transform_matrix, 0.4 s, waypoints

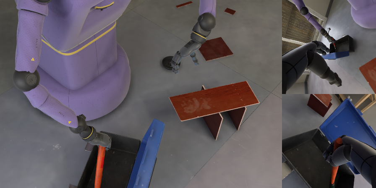R 510 -291 213, -2 -6 -100, 75 66 -5, 0, tips 17 37 104, 26 41 105, 7 41 105. L 615 115 493, 32 -16 -93, 38 93 -2, 83, tips 17 11 104, 26 -92 107, 7 -92 107. Camera 1210 -840 1622, -43 48 -76, 74 68 2
right matrix: -0.661 0.750 -0.018 0.510 0.749 0.660 -0.058 -0.291 -0.032 -0.052 -0.998 0.213; gripper: 0.000; thumb: 0.017 0.037 0.104; index: 0.026 0.041 0.105; middle: 0.007 0.041 0.105
left matrix: -0.867 0.378 0.324 0.615 0.346 0.925 -0.155 0.115 -0.358 -0.023 -0.933 0.493; gripper: 0.083; thumb: 0.017 0.011 0.104; index: 0.026 -0.092 0.107; middle: 0.007 -0.092 0.107

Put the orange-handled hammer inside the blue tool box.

right matrix: -0.675 0.735 -0.068 0.522 0.735 0.677 0.028 -0.310 0.067 -0.031 -0.997 0.183; thumb: 0.019 0.055 0.095; index: 0.026 0.026 0.095; middle: 0.007 0.030 0.099
left matrix: -0.867 0.379 0.324 0.615 0.345 0.925 -0.157 0.115 -0.359 -0.024 -0.933 0.493; thumb: 0.017 0.011 0.105
